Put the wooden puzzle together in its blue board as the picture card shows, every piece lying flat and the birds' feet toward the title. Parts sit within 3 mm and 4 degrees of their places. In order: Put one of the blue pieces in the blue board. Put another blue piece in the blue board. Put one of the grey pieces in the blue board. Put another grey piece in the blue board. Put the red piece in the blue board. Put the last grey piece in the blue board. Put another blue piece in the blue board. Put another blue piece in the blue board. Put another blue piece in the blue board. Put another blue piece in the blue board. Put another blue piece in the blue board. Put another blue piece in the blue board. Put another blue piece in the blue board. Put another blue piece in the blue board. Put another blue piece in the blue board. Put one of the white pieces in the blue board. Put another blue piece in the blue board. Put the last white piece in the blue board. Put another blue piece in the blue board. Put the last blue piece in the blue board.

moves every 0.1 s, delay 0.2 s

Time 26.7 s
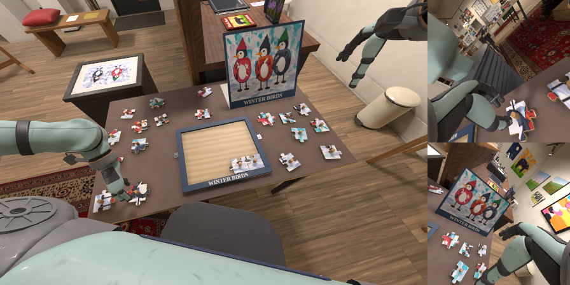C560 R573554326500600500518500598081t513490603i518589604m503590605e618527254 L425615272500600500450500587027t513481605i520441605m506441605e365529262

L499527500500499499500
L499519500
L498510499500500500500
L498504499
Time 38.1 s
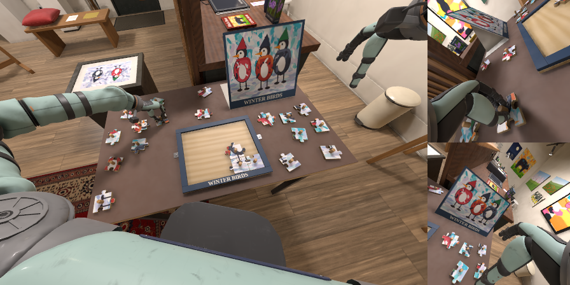C560 R573553326500600500518500598081t513490603i518589604m503590605e618526253 L430626354500600500429500429009t513471605i520450606m505450605e373552284

Lt500493497i499503498m500502498
Lt501490496i499503498m500503498
hold
Li499505498m499505498
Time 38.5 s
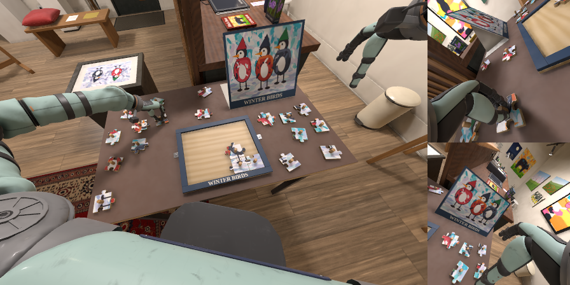C560 R573553326500600500518500598081t513490603i518589604m503590605e618526253 L430626354500600500429500429005t513470605i520453606m506451605e373552284

hold
hold
L498500500
L498498500
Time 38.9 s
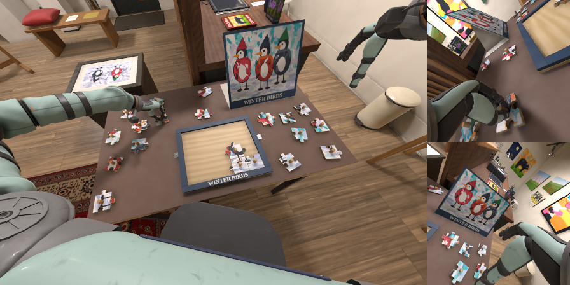C560 R573553326500600500518500598081t513490603i518589604m503590605e618526253 L430626354500600500429500429004t513469604i520453605m505451605e373552284

L497494500
L498488500500501500500
L505481497500505500500
L514476494500510500500t501491497
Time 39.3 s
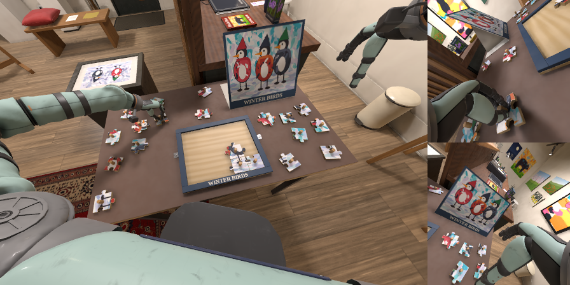C560 R573553326500600500518500598081t513490603i518589604m503590605e618526253 L430624354500600500429500429004t513469604i520453605m505451605e373551284

L526480490500518499500
L536488485500524499500m500505498
L542494483500528500500
L546499482499530500500
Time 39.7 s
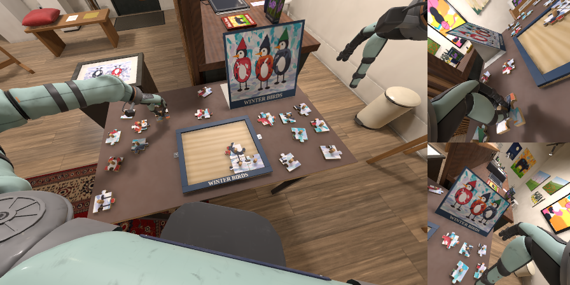C560 R573553326500600500518499598081t513490603i518589604m503590605e618527253 L438615352500600501419500441004t513469604i520453605m505451605e373549285

L548501481499531500500
L547501481499531500500e534513532
L547501481500531499500e539512533
L548501481500531499500e545512533
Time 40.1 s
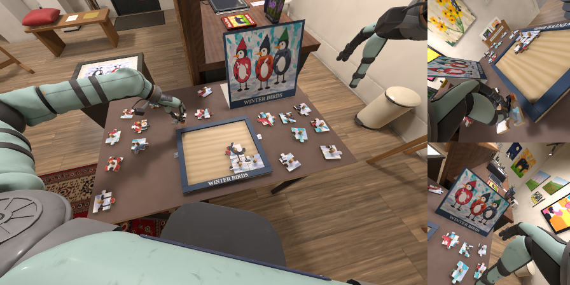C560 R573553326500600500518500598081t513490603i518589604m503590605e618526253 L458614344499600500402499483004t513469604i520453605m505451605e381555293

L548500481500531500500
L547500481500531500500
L547501481499531499500
L547501481499530499500
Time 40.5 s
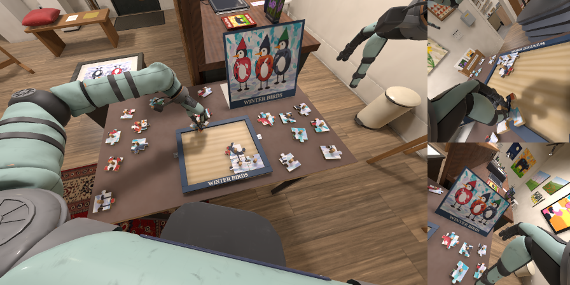C560 R573553326500600500518500598081t513490603i518589604m503590605e618526253 L480613336499600501405499531004t513469604i520453605m505451605e396560305

L544500482500528500500
L537501484501524500500
L526504488501517499500
L515507493500511499500
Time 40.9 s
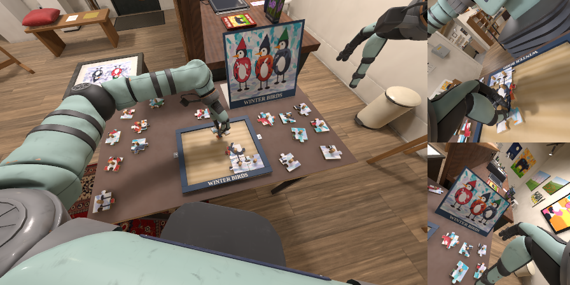C560 R573553326500600500518500598081t513490603i518589604m503590605e617526253 L501614328500600499429500570004t513469604i520453605m505451605e419563313

L505513496500506500500
L500518498
L498513499
hold
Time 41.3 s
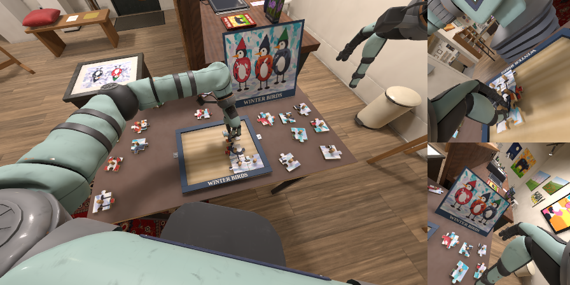C560 R573553326500600500518499598081t513490603i518589604m503590605e617526254 L510617324500600500444500583004t513469604i520453605m505451605e430566315

hold
hold
L498503500500503497500
L498505501500505495500
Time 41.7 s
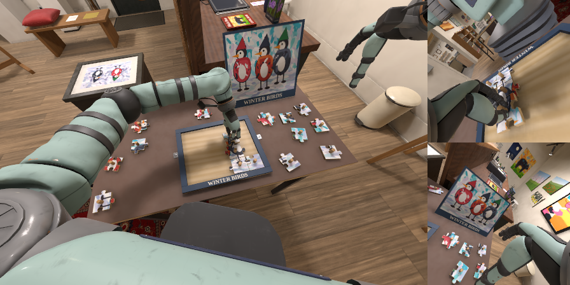C560 R573553326500600500518500598081t513490603i518589604m503590605e617526253 L510620324500600500444500583004t513469604i520453605m505451605e431568314

L498505501500504497500
L499504500
L499504499
L498505499
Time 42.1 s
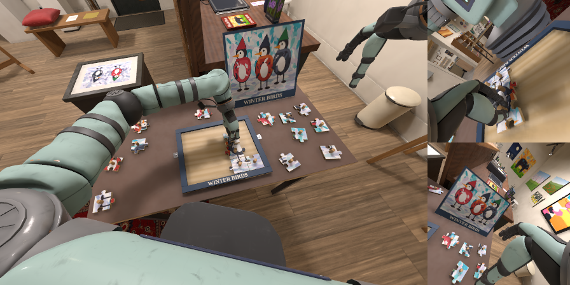C560 R573553326500600500518500598081t513490603i518589604m503590605e617526253 L510622325504600500449502586004t513469604i520453605m505451605e431569313

L498505499
L499505498
L499504498t502491497i499505498m500506497
hold
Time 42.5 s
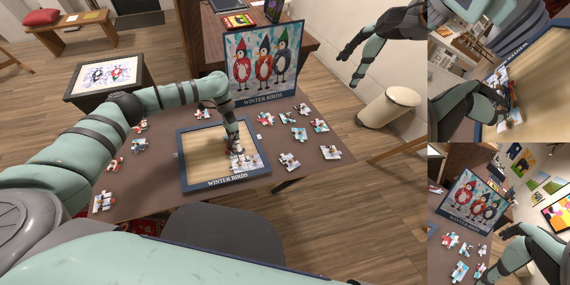C560 R573553326500600500518500598081t513490603i518589604m503590605e617526253 L510624325504600500449502586004t513469604i520453605m505451605e432570313

hold
hold
hold
Lt501493498i499504499m500504498
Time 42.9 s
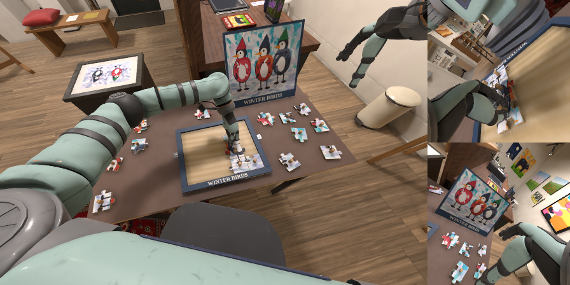C560 R573553326500600500518500598081t513490603i518589604m503590605e617526253 L510624325504600500449502586003t513469604i520454605m505452605e432571313

Lt500498500i500501500m500501500
Lt500501500i500499500m500499500
Lt500501500m500499500
L499500499t500502500i500498500m500498500
L499497499t500502500i500497500m500498500
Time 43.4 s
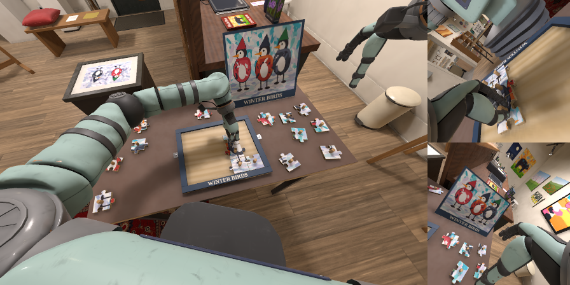C560 R573553326500600500518500598081t513490603i518589604m503590605e617526253 L510624325504600500449502586005t513470605i521453605m505451605e432571313

L498489499t500505500i500493500m500494500
L498481499t500508500i500491500m500492500
L498472499i500492500e510480506
L499467499e510477506
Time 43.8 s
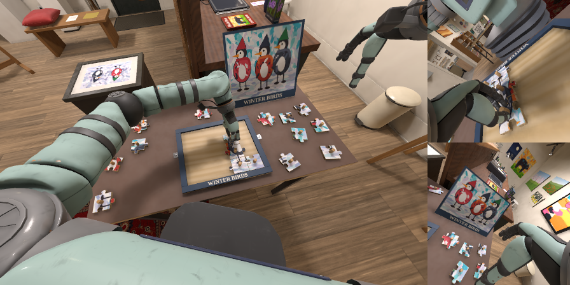C560 R573553326500600500518500598081t513490603i518589604m503590605e617526253 L510622325504600500449502586012t513473605i521449605m505448605e431570313

L499473499e512482505
L498482500e513488503
L498491499e514493502
Lm501500500
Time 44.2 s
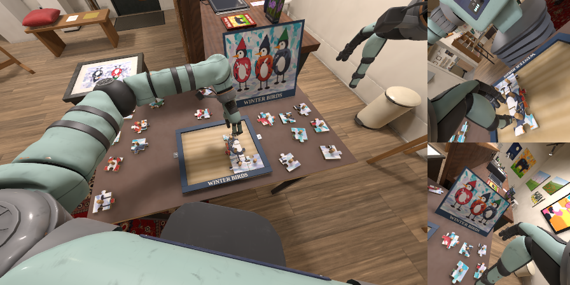C560 R573553326500600500518500598081t513490603i518589604m503590605e617526254 L510609325504600500449502586025t513479605i521441605m505441605e429562316

hold
hold
Le516507499
Le518521496
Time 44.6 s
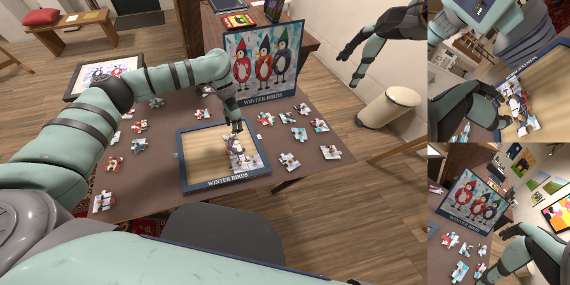C560 R573553326500600500518500598081t513490603i518589604m503590605e617526253 L510607325504600500449502586026t513480605i521441605m506441605e429560316

L499501499e520530493
Le523532491
Le526530489
Le528527488
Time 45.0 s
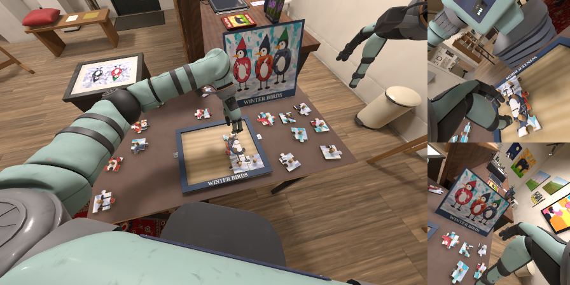C560 R573553326500600500518500598081t513490603i518589604m503590605e617526253 L510606325504600500449502586026t513480605i521441605m506441605e430568314

Le529523488
hold
Le518502498
hold
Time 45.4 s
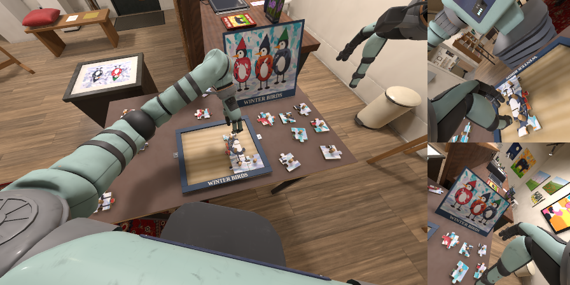C560 R573553326500600500518500598081t513490603i518589604m503590605e617526253 L510607325504600500449502586026t513480605i521441605m506441605e436582308

hold
hold
L490501498500495499500
L479502495500490500500
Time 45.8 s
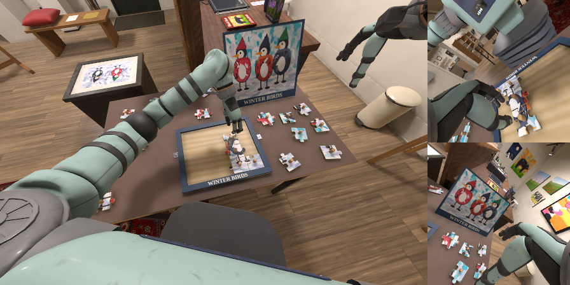C560 R573553326500600500518500598081t513490603i518589604m503590605e617526253 L510607325504600500449502586026t513480605i521441605m506441605e437583307

L465503492499483500500
L454504490498477500500
L446504489498473500500e453518476
L443505488498471500500e452517469
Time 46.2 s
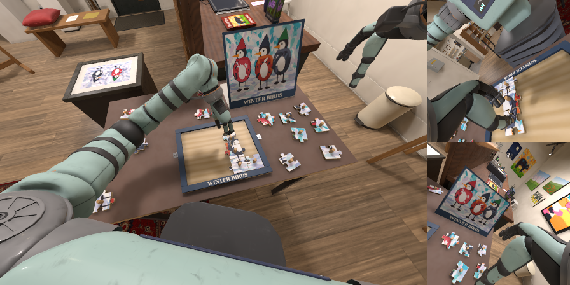C560 R573553326500600500518500598081t513490603i518589604m503590605e617526253 L499607322504600500432502574026t513480605i521441605m506441605e426587304

L442506487498470501500e452512465
L442506487498470501500e454507461
L442506488498470501500e457504457
L441506488499470501500e461501454
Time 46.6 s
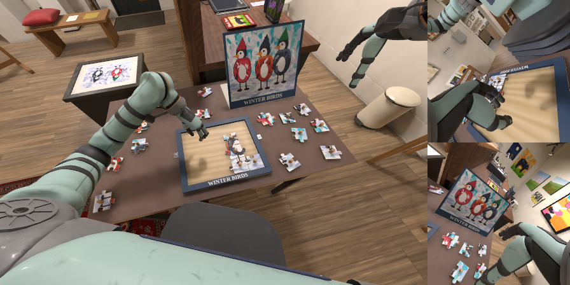C560 R573553326500600500518500598081t513490603i518589604m503590605e618527254 L475609317503600501407503537026t513480605i521441605m506441605e401595289

L441506488499470501500e465499450
L441506488498470500500e472498448
L441506488498470501500e478497446
L441506487499470501500e486496447
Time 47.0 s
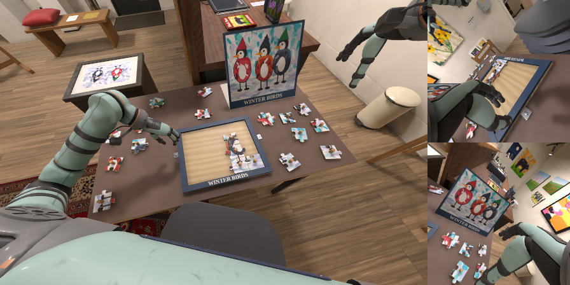C560 R573553326500600500518500598081t513490603i518589604m503590605e618527254 L449611312502600501400503492026t513480605i521441605m506441605e381596264

L442506488499470501500e492497447
L441507488499470501500e498498451
L441506488499470501500e503498454
L441506488499470502500e506498459
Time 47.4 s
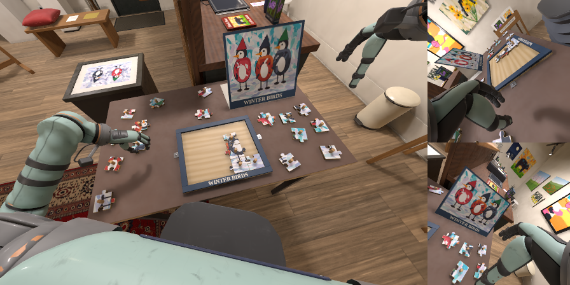C560 R573553326500600500518500598081t513490603i518589604m503590605e618527254 L424612307502600500415502448026t513480605i521441605m506441605e374596236

L446506489500472502500
L452506490500475501500
R498500500 L464505493499482501500
L476505496499488501500
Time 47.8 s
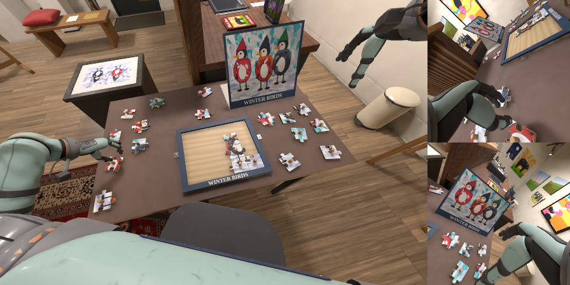C560 R573554326500600500518500598081t513490603i518589604m503590605e618527254 L401614302501600501445501417026t513480605i521441605m506441605e378596217

L487503498
L495502499500498500500
hold
hold
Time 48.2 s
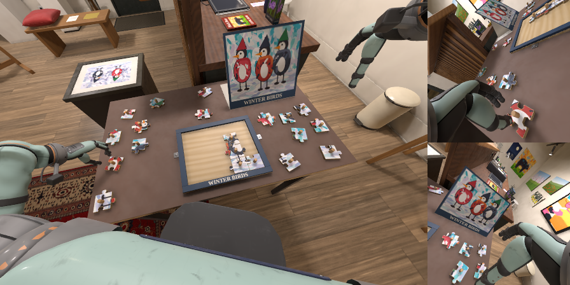C560 R573554326500600500518500598081t513490603i518589604m503590605e618527254 L392615300500600500458500409026t513480605i521441605m506441605e379595211

hold
hold
L498502500
hold
L498502500
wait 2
L499516500e510511499
L499530500e518519498
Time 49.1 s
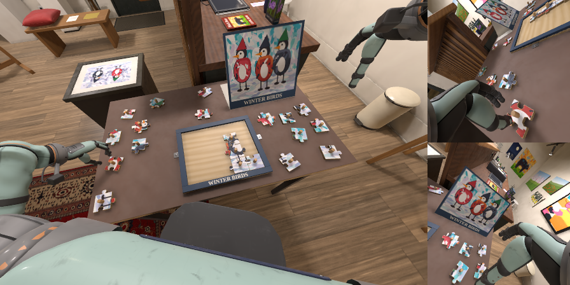C560 R573554326500600500518500598081t513490603i518589604m503590605e618527254 L392615300500600500458500409026t513480605i521441605m506441605e379595211

L499528500
L499520500
L498511500
hold
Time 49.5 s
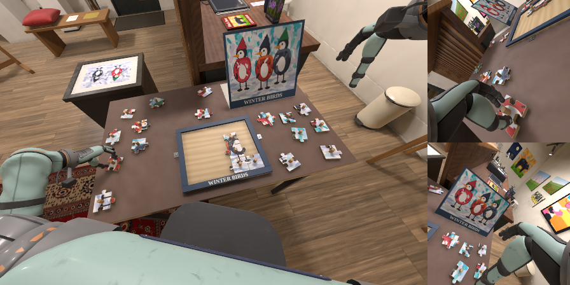C560 R573553326500600500518500598081t513490603i518589604m503590605e618527254 L392625300500600500458500409026t513480605i521441605m506441605e385601211

L498502499
hold
Lt500496500i499502500m500503500
Lt500494500i499505500m500505500
Lt500494500m500505500
Lt500494500i500505500m500505500
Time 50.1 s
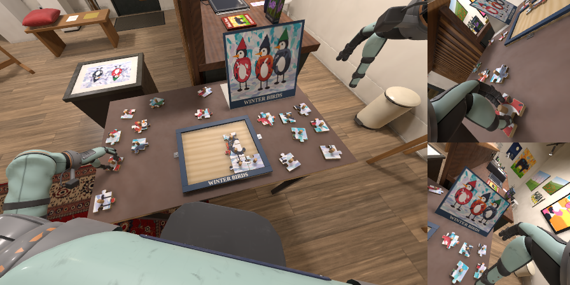C560 R573553326500600500518500598081t513490603i518589604m503590605e618527254 L392626300500600500458500409024t513479605i520442605m506442605e386602211

Lt500495500i500505500m500505500
Lt500495500i500505500m500505500
Lt499494500i500505500m500505500
Lt499497500i500505500m500505500
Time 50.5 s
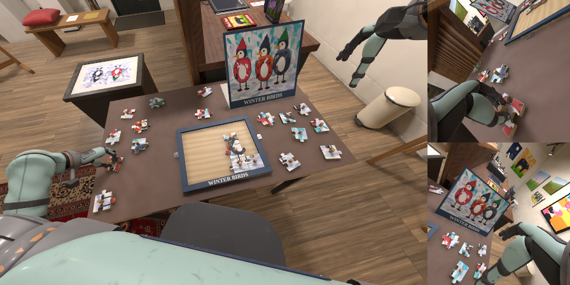C560 R573553326500600500518500598081t513490603i518589604m503590605e618527254 L392626300500600500458500409011t513472605i520448605m506448605e386602211

Lt500496498i500501499m499502499
Lt501491497i499502499m499503498
Lt501488495i499503498m499504497
Lt501490496
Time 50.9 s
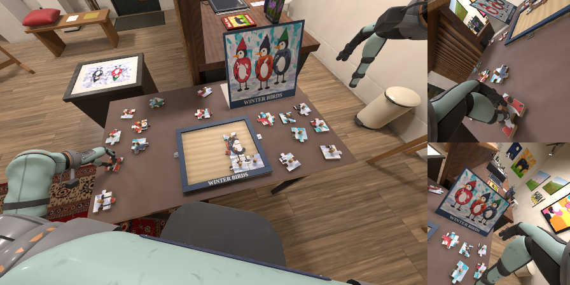C560 R573553326500600500518500598081t513490603i518589604m503590605e618527254 L392626300500600500458500409006t513470605i520452606m506452606e386602211

Lt501490497i499506498
hold
hold
L499500500
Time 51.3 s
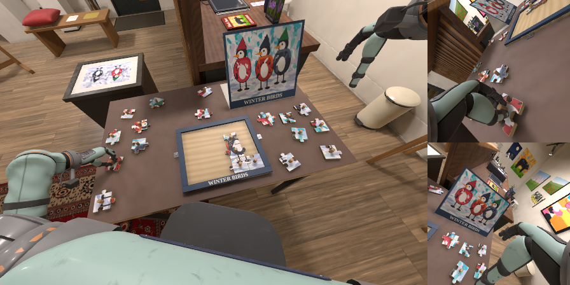C560 R573553326500600500518500598081t513490603i518589604m503590605e618527254 L392626300500600500458500409004t513468604i520450605m505452605e386602211

L499498500
L498494499
L499489499500501500500
L504482500500505500500
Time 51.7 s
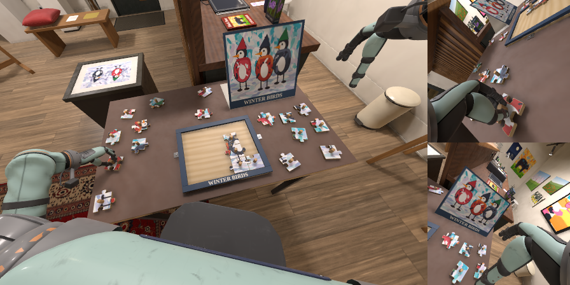C560 R573553326500600500518500598081t513490603i518589604m503590605e618527254 L393626300500600500458500409004t513468605i520451605m505452605e386601211

L511477500500510500500e483486507
L520480501500517500500e483487513
L528488502500523499500e484489518
L534495502500527499500e486492523
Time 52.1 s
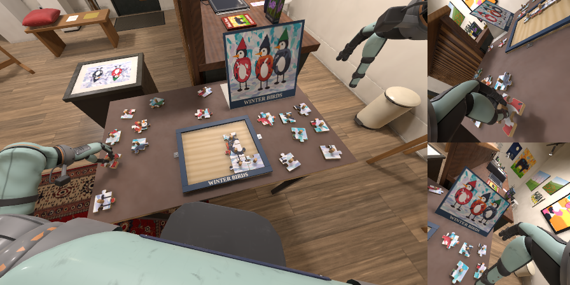C560 R573553326500600500518500598081t513490603i518589604m503590605e618527254 L395617300500600500451500413004t513468605i520451605m505452605e380597212

L536500502500529500500e488494529
L537501502500530500500e489495534
L538501502500531499500e490496539
L538501502500531499500e493496544
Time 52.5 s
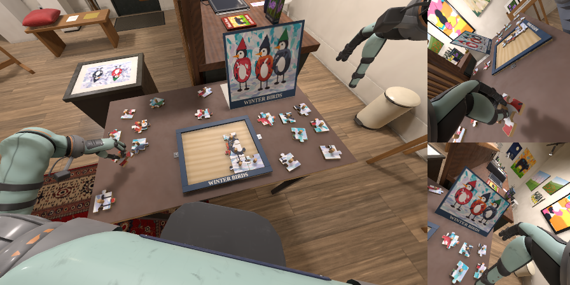C560 R573553326500600500518500598081t513490603i518589604m503590605e618527254 L410614301499600500421500438004t513468605i520451605m505452605e375594222

L537501502500530499500e496496548
L537501502500531499500e501497553
L538502502500531499500e506498557
L538501502500530499500e512499559
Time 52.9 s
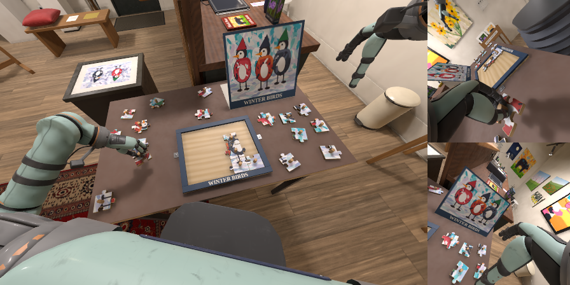C560 R573553326500600500518500598081t513490603i518589604m503590605e618527254 L430614303500600500401500486004t513468605i520451605m505452605e372592243

L538501502500530500500e519500560
L537501502500531500500e525500561
L537501502500531499500e532501560
L538501502500530499500e538501558
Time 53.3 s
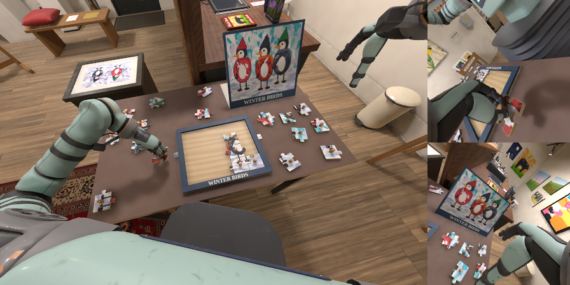C560 R573553326500600500518500598081t513490603i518589604m503590605e618527254 L445614303499600500404499527004t513468605i520451605m505452605e376592260

L538500502500530499500e543499555
L538500502500530499500e548497551
L538500502500530499500e553495548
L538500502500530499500e556493544
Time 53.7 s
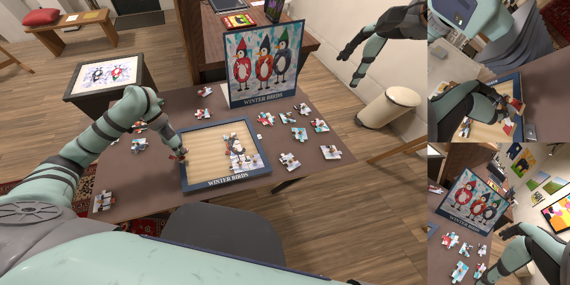C560 R573553326500600500518500598081t513490603i518589604m503590605e618526254 L463614304499600500427500568004t513468605i520451605m505452605e389592281

L537501502501529499500e559490539
L538501502501529499500e562487534
L537500501500529500500e563481531
L534500500500527500500e559475527
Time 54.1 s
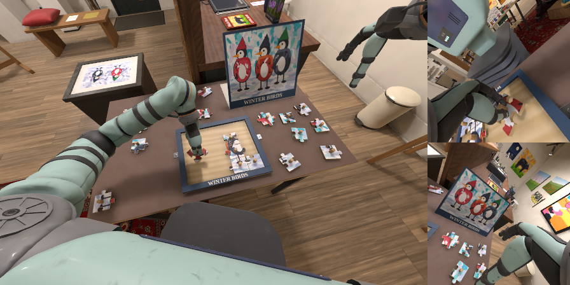C560 R573553326500600500518500598081t513490603i518589604m503590605e617526253 L480614306500600500465500594004t513468605i520451605m505452605e408589299

L529501501501524499500e553474521
L521503502501518499500e544482512
L513507502500511499500e535490506
L505514501t500491497i499507498m501503499e524498501
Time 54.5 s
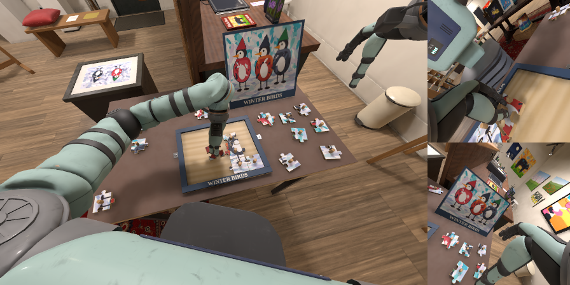C560 R573553326500600500518500598081t513490603i518589604m503590605e617526254 L495614307499600500507500600004t513468605i520451605m505452605e428579309

L500519500e517506497
L498513499
hold
hold
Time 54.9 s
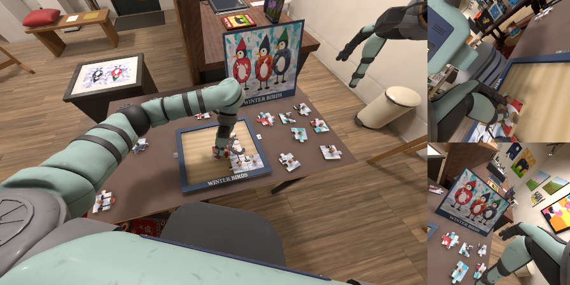C560 R573553326500600501518499598081t513490603i518589604m503590605e617526254 L499620308500600499517501599004t513468605i520451605m506452605e434579310

hold
hold
L499500499
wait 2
L499502500498496500500
L499504500497493501500
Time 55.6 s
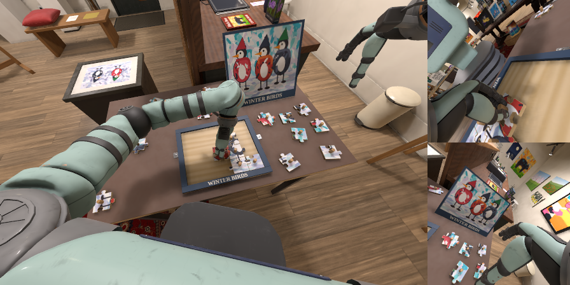C560 R573553326500600500518500598081t513490603i518589604m503590605e617526254 L500620308500600500517500599004t513468605i521451605m506452605e434579310

L499505500498495501500
L499505500
L499505499
L499505498
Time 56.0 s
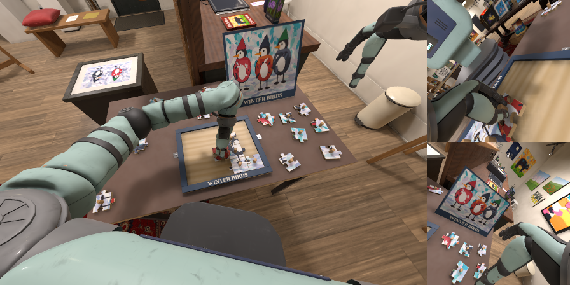C560 R573553326500600500518500598081t513490603i518589604m503590605e617526254 L500622308499600497510503599004t513468605i521451605m506452605e434580309

L499505499
L498505499t502491497
hold
L499501499
